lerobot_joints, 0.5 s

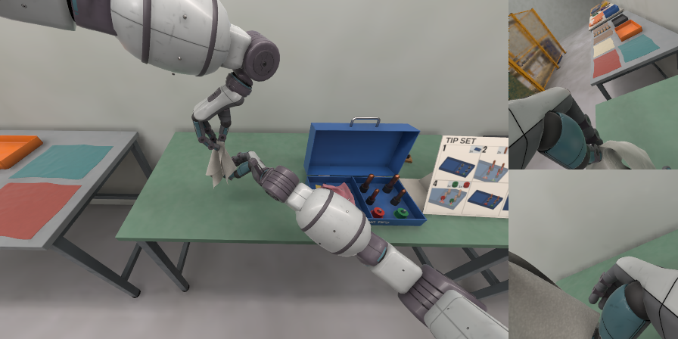R joints 54 29 -49 111 -164 46 -80, 726 92 141, 21 84 -50, 97 -25 0, 46, tips 22 25 153, 30 91 154, 6 92 154. L joints 140 22 -120 99 108 -105 172, 666 112 311, 1 0 -100, 28 -96 0, 0, tips 21 -47 154, 30 -62 155, 6 -60 154. Torso joints 480. Base. Head 0 44. Camera 198 0 647, 72 0 -69, 0 -100 0
{"right_j1.pos": 54.4, "right_j2.pos": 28.8, "right_j3.pos": -49.2, "right_j4.pos": 111.2, "right_j5.pos": -163.5, "right_j6.pos": 46.2, "right_j7.pos": -80.3, "right_grip.pos": 39, "right_thumb_x.pos": 21.6, "right_thumb_y.pos": 24.9, "right_thumb_z.pos": 153.0, "right_index_x.pos": 29.7, "right_index_y.pos": 91.2, "right_index_z.pos": 154.4, "right_middle_x.pos": 6.1, "right_middle_y.pos": 91.5, "right_middle_z.pos": 154.0, "left_j1.pos": 140.5, "left_j2.pos": 21.8, "left_j3.pos": -120.4, "left_j4.pos": 98.7, "left_j5.pos": 108.3, "left_j6.pos": -105.1, "left_j7.pos": 171.9, "left_grip.pos": 0, "left_thumb_x.pos": 20.6, "left_thumb_y.pos": -46.8, "left_thumb_z.pos": 153.9, "left_index_x.pos": 29.9, "left_index_y.pos": -62.0, "left_index_z.pos": 154.7, "left_middle_x.pos": 5.6, "left_middle_y.pos": -60.2, "left_middle_z.pos": 154.5, "t1.pos": 479.8, "forward.pos": 0.0, "left.pos": 0.0, "turn_left.pos": 0.0, "pan.pos": 0.0, "tilt.pos": 44.0}

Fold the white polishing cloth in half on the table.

{"right_j1.pos": 52.0, "right_j2.pos": 24.7, "right_j3.pos": -45.9, "right_j4.pos": 110.3, "right_j5.pos": -164.2, "right_j6.pos": 47.8, "right_j7.pos": -85.1, "right_grip.pos": 39, "right_thumb_x.pos": 20.9, "right_thumb_y.pos": 24.8, "right_thumb_z.pos": 152.5, "right_index_x.pos": 29.6, "right_index_y.pos": 91.3, "right_index_z.pos": 154.3, "right_middle_x.pos": 6.1, "right_middle_y.pos": 91.1, "right_middle_z.pos": 153.7, "left_j1.pos": 140.6, "left_j2.pos": 21.8, "left_j3.pos": -120.4, "left_j4.pos": 98.7, "left_j5.pos": 108.4, "left_j6.pos": -105.1, "left_j7.pos": 172.0, "left_grip.pos": 0, "left_thumb_x.pos": 24.4, "left_thumb_y.pos": -73.7, "left_thumb_z.pos": 143.1, "left_index_x.pos": 28.9, "left_index_y.pos": -44.4, "left_index_z.pos": 147.3, "left_middle_x.pos": 6.5, "left_middle_y.pos": -53.1, "left_middle_z.pos": 150.6, "t1.pos": 479.5, "forward.pos": -0.2, "left.pos": 0.0, "turn_left.pos": 0.0, "pan.pos": 0.0, "tilt.pos": 44.0}
